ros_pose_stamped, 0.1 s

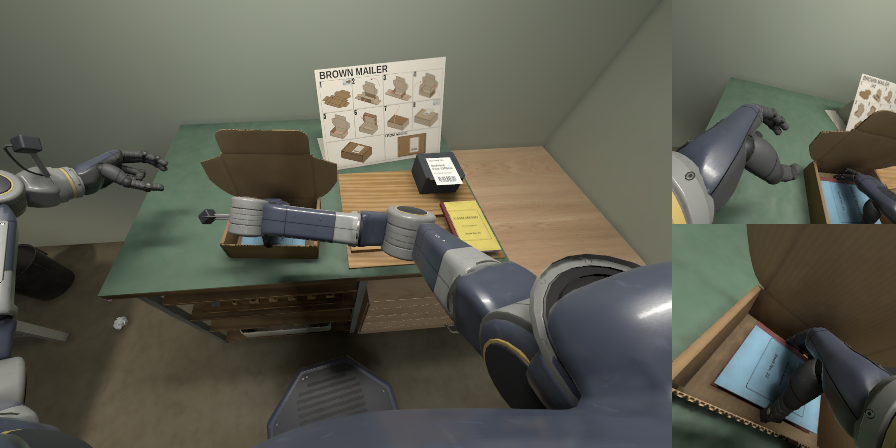R 526 54 846, 0 0 -100, 97 -26 0, 96, tips 16 -17 120, 21 102 125, 4 100 126, -12 101 122, -28 96 107. L 621 275 1012, 3 -82 -57, -100 -3 0, 58, tips 15 -10 124, 24 -83 125, 6 -83 125, -10 -40 66, -22 -39 60. Base. Head -14 54. Camera 105 -16 1419, 56 -15 -81, -25 -97 0
right_pose: {position: {x: 0.5260, y: 0.0545, z: 0.8461}, orientation: {x: 0.793, y: 0.609, z: 0.000, w: 0.002}}
right_gripper: {position: 0.0960}
right_thumb: {thumb_x: 0.0158, thumb_y: -0.0173, thumb_z: 0.1203}
right_index: {index_x: 0.0210, index_y: 0.1024, index_z: 0.1252}
right_middle: {middle_x: 0.0043, middle_y: 0.1004, middle_z: 0.1257}
right_ring: {ring_x: -0.0124, ring_y: 0.1006, ring_z: 0.1219}
right_little: {little_x: -0.0277, little_y: 0.0960, little_z: 0.1066}
left_pose: {position: {x: 0.6213, y: 0.2755, z: 1.0115}, orientation: {x: 0.635, y: -0.618, z: 0.334, w: 0.322}}
left_gripper: {position: 0.0577}
left_thumb: {thumb_x: 0.0146, thumb_y: -0.0102, thumb_z: 0.1241}
left_index: {index_x: 0.0235, index_y: -0.0830, index_z: 0.1253}
left_middle: {middle_x: 0.0061, middle_y: -0.0829, middle_z: 0.1253}
left_ring: {ring_x: -0.0101, ring_y: -0.0403, ring_z: 0.0661}
left_little: {little_x: -0.0216, little_y: -0.0388, little_z: 0.0596}
base: {forward: 0.0000, left: 0.0000, turn_left: 0.000}
head: {pan: -0.251, tilt: 0.950}

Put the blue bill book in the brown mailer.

right_pose: {position: {x: 0.5261, y: 0.0541, z: 0.8422}, orientation: {x: 0.793, y: 0.609, z: 0.001, w: 0.002}}
right_gripper: {position: 0.0887}
right_thumb: {thumb_x: 0.0128, thumb_y: -0.0045, thumb_z: 0.1224}
right_index: {index_x: 0.0210, index_y: 0.0889, index_z: 0.1285}
right_middle: {middle_x: 0.0044, middle_y: 0.0903, middle_z: 0.1254}
right_ring: {ring_x: -0.0116, ring_y: 0.0949, ring_z: 0.1228}
right_little: {little_x: -0.0281, little_y: 0.0974, little_z: 0.1059}
left_pose: {position: {x: 0.6213, y: 0.2752, z: 1.0115}, orientation: {x: 0.635, y: -0.618, z: 0.333, w: 0.322}}
left_gripper: {position: 0.0574}
left_thumb: {thumb_x: 0.0142, thumb_y: -0.0107, thumb_z: 0.1245}
left_index: {index_x: 0.0230, index_y: -0.0822, index_z: 0.1256}
left_middle: {middle_x: 0.0061, middle_y: -0.0831, middle_z: 0.1254}
left_ring: {ring_x: -0.0102, ring_y: -0.0403, ring_z: 0.0662}
left_little: {little_x: -0.0214, little_y: -0.0388, little_z: 0.0596}
head: {pan: -0.248, tilt: 0.949}
